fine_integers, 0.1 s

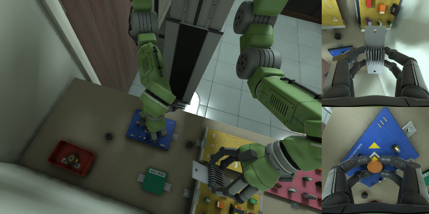R 437 -39 23, 4 -5 -100, 70 71 0, 16, tips 19 -17 130, 18 15 131, -18 16 131, -18 -18 131. L 563 181 204, 34 -41 -85, 94 8 34, 38, tips 18 26 146, 18 -28 146, -18 -28 146, -18 26 146. Base. Camera 625 22 658, -41 -8 -91, -30 95 5
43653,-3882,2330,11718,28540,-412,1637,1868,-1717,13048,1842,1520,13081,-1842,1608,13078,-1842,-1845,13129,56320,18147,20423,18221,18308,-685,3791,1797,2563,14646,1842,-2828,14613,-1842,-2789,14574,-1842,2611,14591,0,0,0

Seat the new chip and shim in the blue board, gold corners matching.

43339,-3511,2266,11717,28537,-411,94,1826,-753,12425,1842,-78,12090,-1842,-102,12073,-1842,51,12032,56280,18152,20462,18221,18314,-701,2323,1800,-74,13619,1842,766,13206,-1842,792,12987,-1842,-707,13279,-6,-2,0
